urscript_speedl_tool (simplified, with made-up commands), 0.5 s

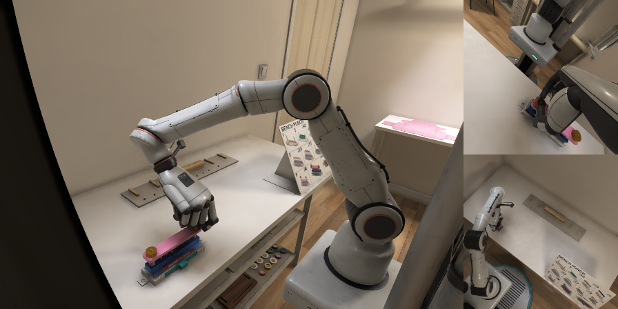R -75 528 645, 0 100 1, 87 1 -49, 10, tips 21 44 154, 25 87 157, 9 64 89, -14 61 80, -31 59 72. Base. Camera 1406, 3 41 91, 100 -7 0

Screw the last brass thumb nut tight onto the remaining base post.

speedl(in_tool([-0.001, -0.001, -0.003, 0.00, 0.00, 0.00]), a=5)
rq_move(229)
set_thumb([-0.017, -0.035, 0.010])
set_index([-0.006, 0.033, 0.013])
set_middle([0.000, 0.000, 0.000])
set_ring([0.000, 0.000, 0.000])
set_little([0.000, 0.000, 0.000])
set_base([0.000, 0.000, 0.000])
